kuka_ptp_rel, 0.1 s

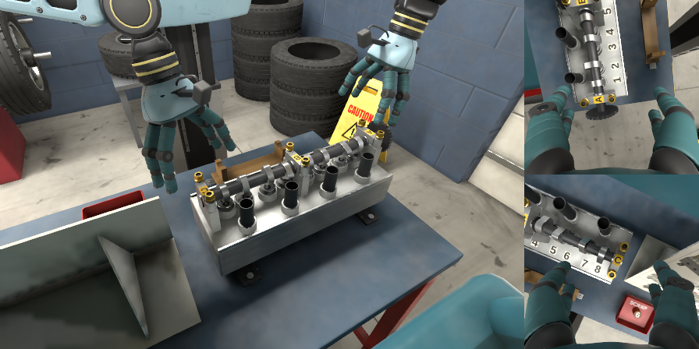R joints 96 50 -109 127 -111 66 -33, 423 -123 215, 27 12 -96, 41 -91 0, 111, tips 19 -63 131, 19 64 131, -19 63 131, -19 -64 132. L joints 77 70 -85 112 -82 76 -150, 424 242 225, -5 -29 -96, -99 16 0, 110, tips 19 63 131, 19 -63 132, -19 -64 131, -19 64 131. Torso joints 803. Base. Camera 796 -202 509, -66 35 -66, 48 88 0

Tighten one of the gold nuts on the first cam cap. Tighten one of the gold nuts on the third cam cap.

R: PTP_REL {A1 0.36, A2 0.15, A3 0.32, A4 0.01, A5 0.96, A6 -0.04, A7 -1.92}
R: GRIP(89.5)
R: SET_thumb({thumb_x 0.0, thumb_y 1.4, thumb_z 0.3})
R: SET_middle({middle_x 0.0, middle_y -1.9, middle_z 0.0})
L: PTP_REL {A1 0.12, A2 1.63, A3 0.31, A4 2.17, A5 -1.14, A6 -1.30, A7 7.62}
L: GRIP(88.8)
L: SET_thumb({thumb_x 0.0, thumb_y -2.7, thumb_z 0.4})
L: SET_index({index_x 0.0, index_y 1.0, index_z 0.3})
L: SET_middle({middle_x 0.0, middle_y 2.2, middle_z 0.3})
L: SET_ring({ring_x 0.0, ring_y -2.1, ring_z 0.3})
